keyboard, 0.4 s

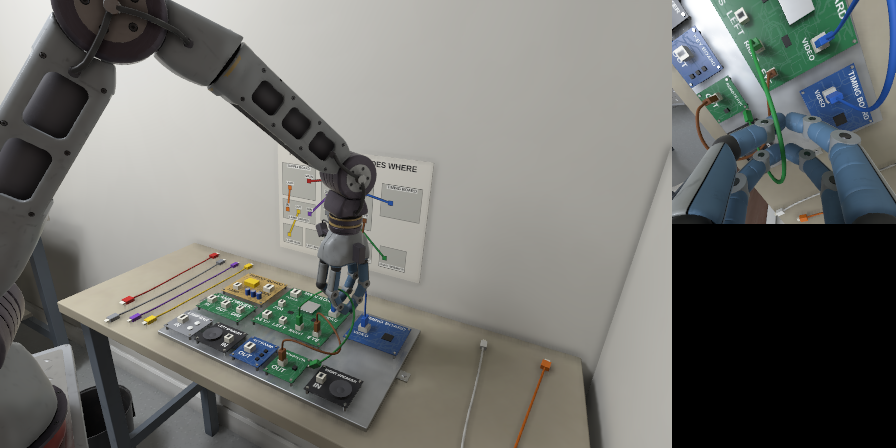R 23 398 632, 0 100 0, 82 0 57, 0, tips 18 -4 147, 18 8 146, -18 6 147, -18 -6 147. Base. Camera 531, 1 35 94, 100 -3 0

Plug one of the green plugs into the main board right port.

> a5 r32 l1 thumb 0 5 -4 index 0 -9 -5 middle 0 -9 -6 ring 0 8 -6
